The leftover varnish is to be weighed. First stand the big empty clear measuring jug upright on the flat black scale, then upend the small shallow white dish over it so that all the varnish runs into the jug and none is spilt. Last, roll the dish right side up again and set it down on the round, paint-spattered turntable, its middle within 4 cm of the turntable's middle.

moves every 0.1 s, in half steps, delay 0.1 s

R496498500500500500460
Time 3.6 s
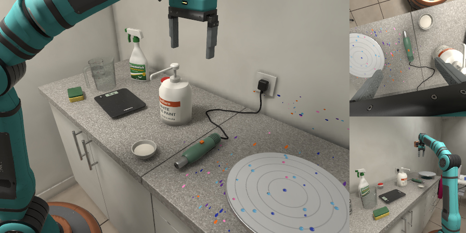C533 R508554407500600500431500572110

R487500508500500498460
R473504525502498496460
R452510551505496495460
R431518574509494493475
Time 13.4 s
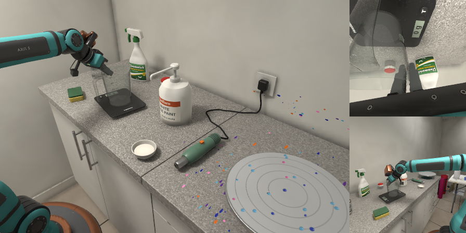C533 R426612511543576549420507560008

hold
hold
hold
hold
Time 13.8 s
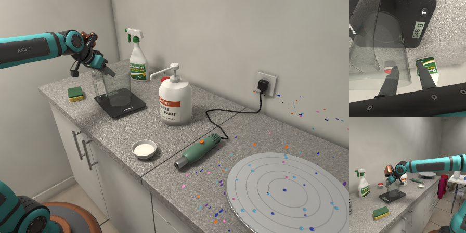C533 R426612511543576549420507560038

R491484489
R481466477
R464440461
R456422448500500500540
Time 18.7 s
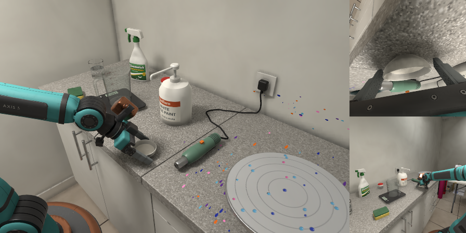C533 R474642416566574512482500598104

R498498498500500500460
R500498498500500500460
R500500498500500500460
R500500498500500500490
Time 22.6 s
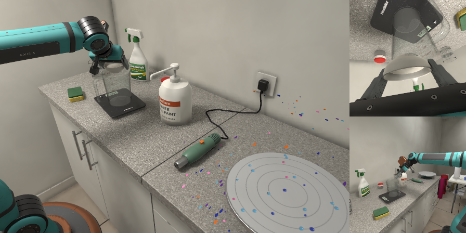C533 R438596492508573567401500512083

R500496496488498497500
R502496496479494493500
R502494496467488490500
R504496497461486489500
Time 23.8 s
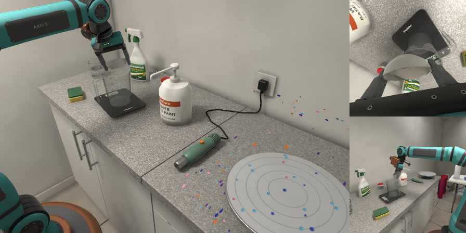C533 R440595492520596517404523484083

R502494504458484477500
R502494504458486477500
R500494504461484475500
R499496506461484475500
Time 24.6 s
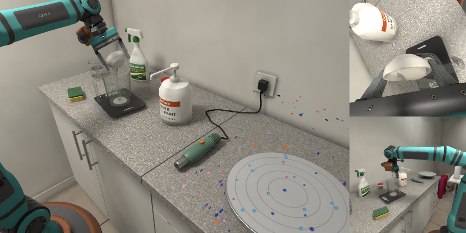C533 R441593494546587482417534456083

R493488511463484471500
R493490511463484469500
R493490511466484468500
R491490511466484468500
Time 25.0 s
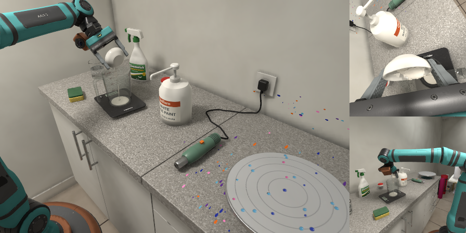C533 R440592496564570469430537439083

R489492511468484468500
R489492511468486466500
R491492509468486464500
R491488509468484464500
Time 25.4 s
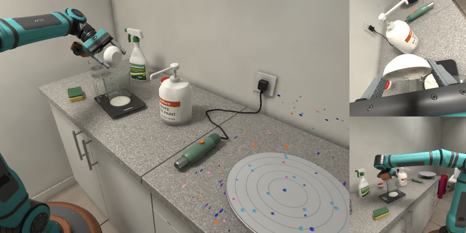C533 R438591498579549464443537426083

R491488507470484464500
R489488507470484464500
R489490507472484462500
R487490506472484462500
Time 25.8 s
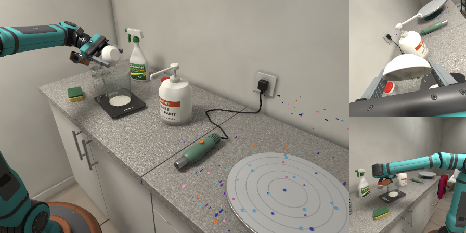C533 R437589500589528465457534417083

R487492505475484461500
R487492505476486463500
R490494503480488467500
R492496503485490476500
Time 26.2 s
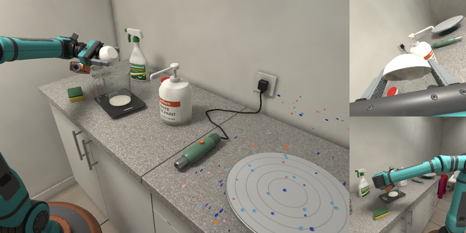C533 R434588501596500472473529408083

R494496501490494485500
hold
hold
hold
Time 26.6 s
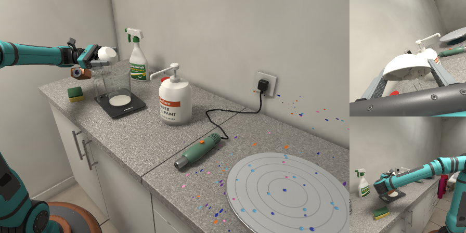C533 R434588502596492475477526406083

R500498496
hold
R501498494
R501496494
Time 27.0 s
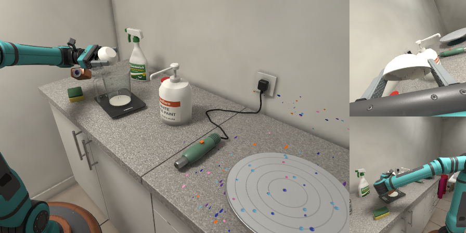C533 R434588502596492474477526406083

R501496494
hold
hold
hold
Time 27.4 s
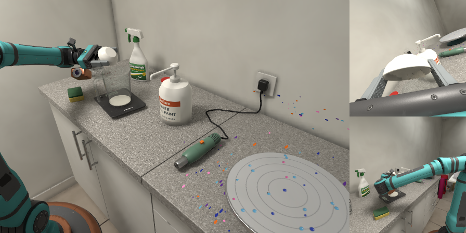C533 R434588501596492474477526406083

hold
hold
hold
hold
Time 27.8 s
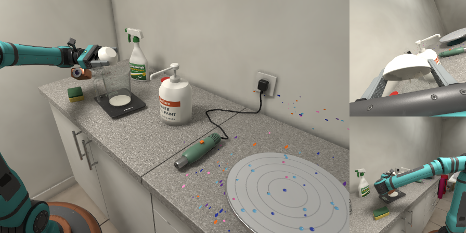C533 R434588501596492474477526406083

hold
hold
hold
hold
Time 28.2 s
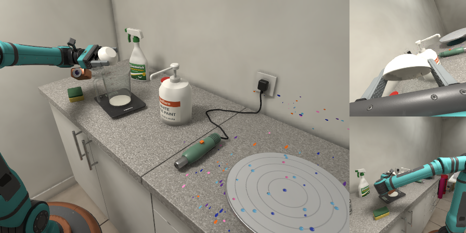C533 R434588501596492474477526406083

hold
hold
hold
hold
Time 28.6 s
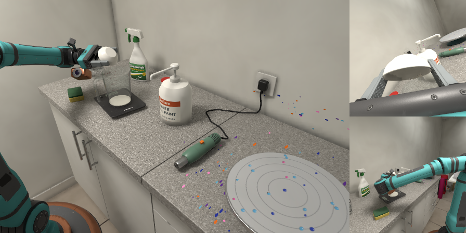C533 R434588501596492474477526406083

hold
hold
hold
hold
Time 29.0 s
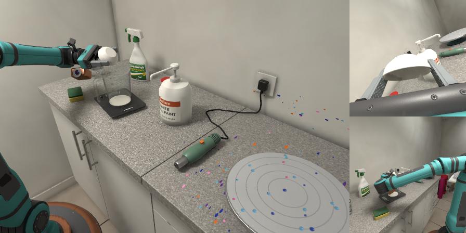C533 R434588501596492474477526406083

hold
hold
hold
hold
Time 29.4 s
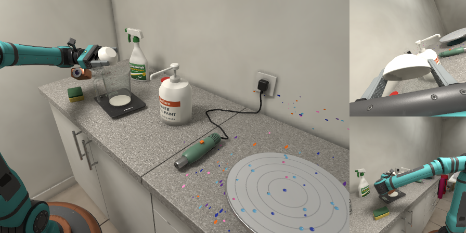C533 R434588501596492474477526406083

hold
hold
hold
hold
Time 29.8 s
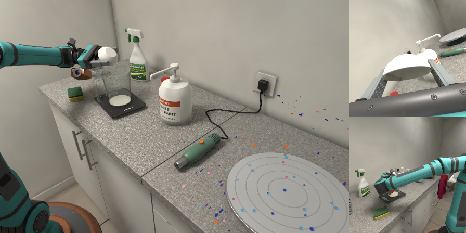C533 R434588501596492474477526406083

hold
hold
R501498494505508507500
R503498492510518515500
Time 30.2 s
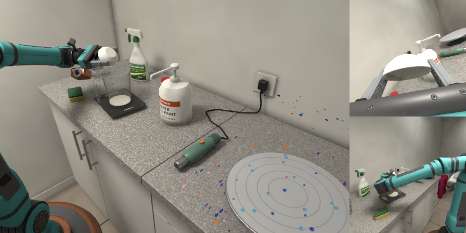C533 R434588501596492474477526406083

R503498490517526522500
R503500488521532527500
R501500488523532527500
R501500488523534527500
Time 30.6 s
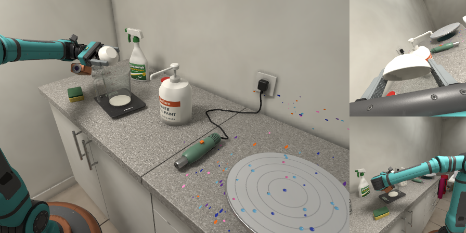C533 R435588500592507461460531413083

R499498488525534525500
R499498488525534523500
R499500490527534523500
R499500492528534521500
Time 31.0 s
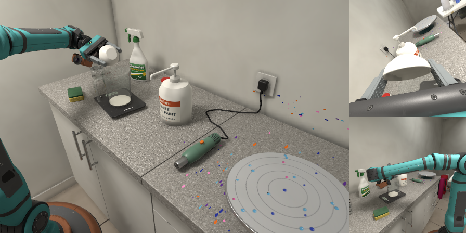C533 R435588498580527446440534428083

R499498492530534520500
R499498492530534518500
R499498492532534516500
R499500490532534516500
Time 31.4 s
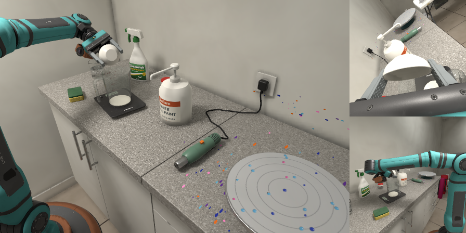C533 R435589497562548437421537451083

R502502480533532514500
R507504463533532512500
R514508433535532510500
R521510408535534508500
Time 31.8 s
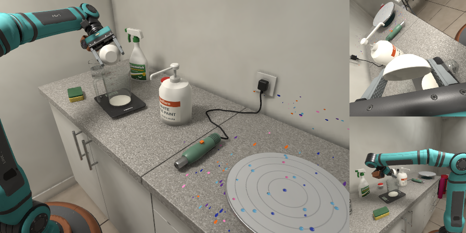C533 R436590493545564438411538474083

R530512387535534508500
R535514375535532506500
R540514372536532504500
R542514370536532500500
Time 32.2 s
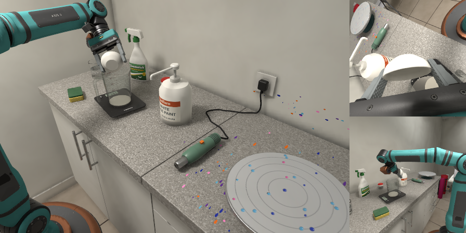C533 R441593473531578445407536500083

R545512375536534500500
R551514375536534498500
R557514378535532496500
R561514380535532494500
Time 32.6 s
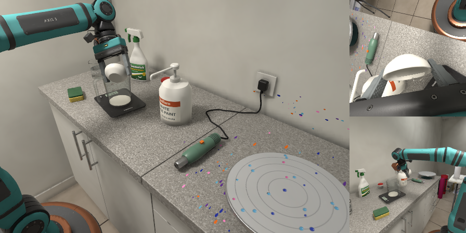C533 R449595455521587456409534523083

R565512383533532492500
R569512383533534490500
R574512386534534488500
R580510389532534486500
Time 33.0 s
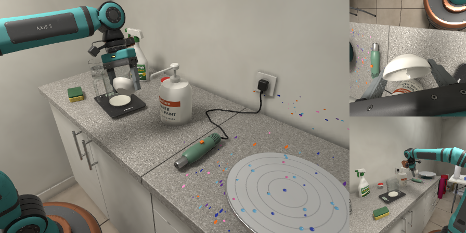C533 R460598435517594471417530547083

R584510391532532484500
R587510394530532484500
R591510396530532482500
R595510397528534481500
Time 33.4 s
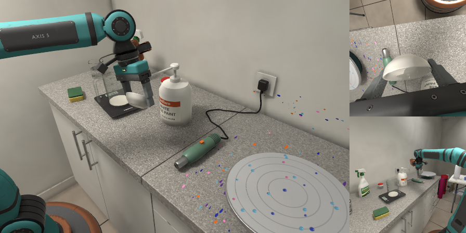C533 R476600416521597488432523569083

R599510399529534479500
R601510399527534477500
R603510402525532475500
R604510404525532475500
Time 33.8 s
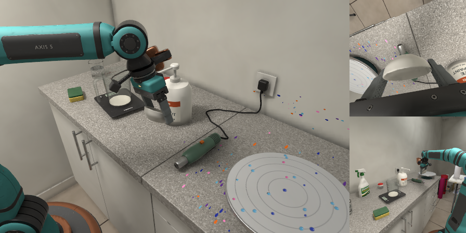C533 R491602401530595499447518583083

R608510406523534473500
R612510411523534473500
R615508413522534470500
R619506418520534470500
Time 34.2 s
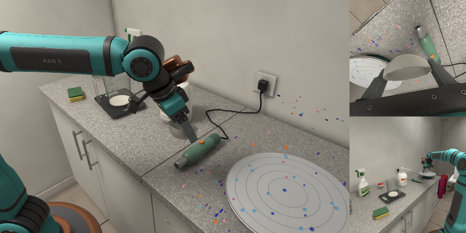C533 R509604386544590505467511594083

R623506420518534470500
R624508426516532468500
R627506431514530469500
R629506437512526471500
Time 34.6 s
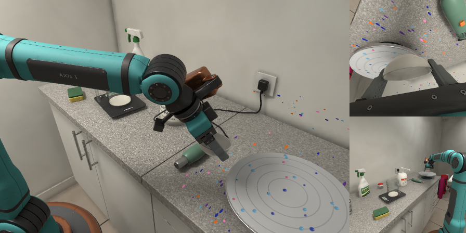C533 R530606373559581505487504599083

R630508441508518481500
R630510445
R625514447
R617520450
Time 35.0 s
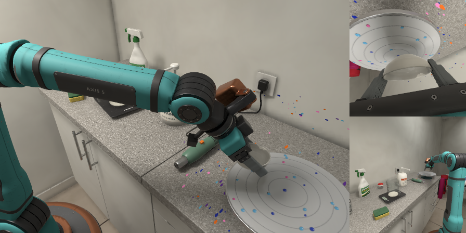C533 R552607363567574502497499600083

R594532459
R568546470
R538554483
R517554492
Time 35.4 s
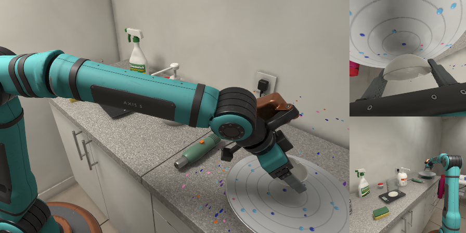C533 R568614356567574502497499600083

R504546497
R498536500
R498522500
hold
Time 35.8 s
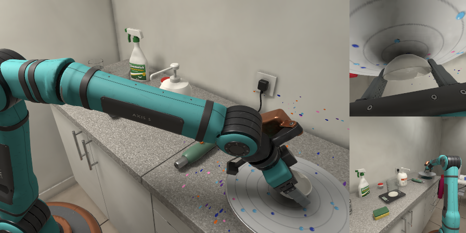C533 R569622355568574502497500600083

hold
hold
hold
R498500500500500500527
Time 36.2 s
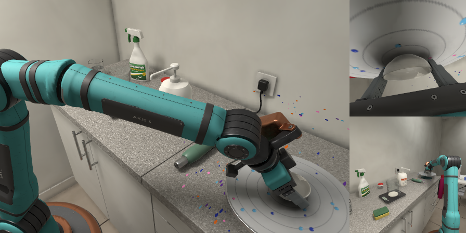C533 R569622355568574502497500600083

hold
hold
hold
R492490501
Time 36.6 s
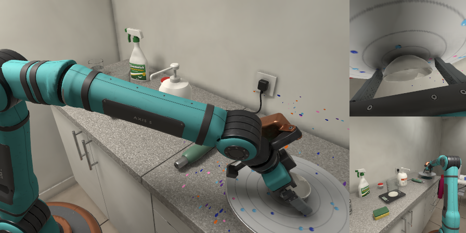C533 R569623355567574502497500600110

R480478500
R462458499
R440430499
R426408499
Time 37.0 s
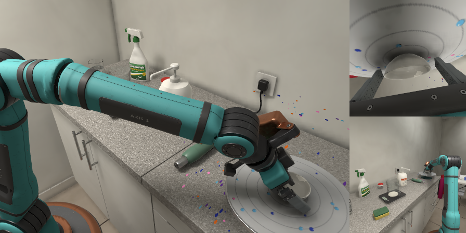C533 R565618355567574502497500600110

R422394499
R430396499
R448416500
R464440500
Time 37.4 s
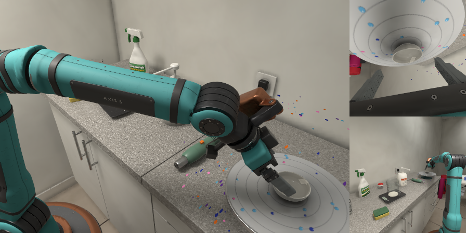C533 R554603355568574502497500600110

R480468500
hold
hold
hold
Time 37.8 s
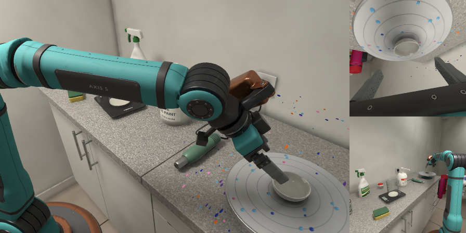C533 R551598355567574502497500600110

hold
hold
R496496503
R493494505
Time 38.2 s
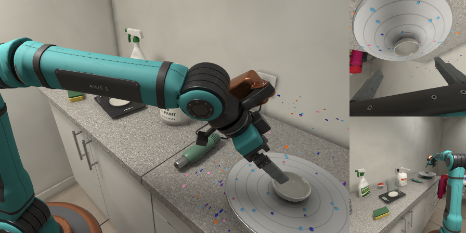C533 R551598355567574502497500600110

hold
hold
hold
R496498500
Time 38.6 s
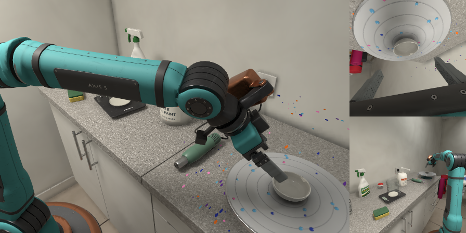C533 R550597355567574502497500600110

hold
hold
hold
hold
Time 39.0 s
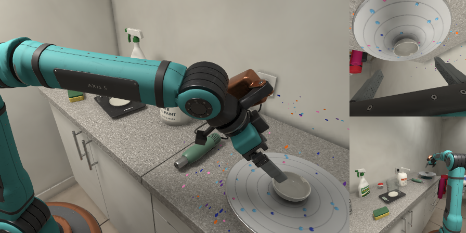C533 R550597355567574502497500600110

hold
hold
hold
hold
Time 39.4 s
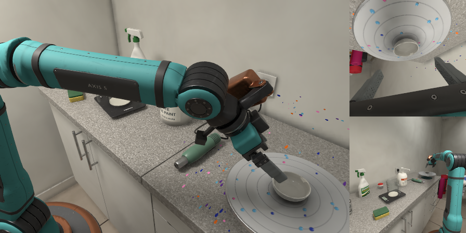C533 R550597355567574502497500600110

hold
hold
hold
hold
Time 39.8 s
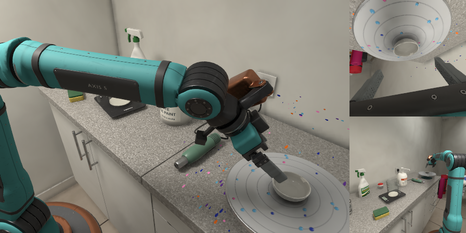C533 R550597355567574502497500600110

done
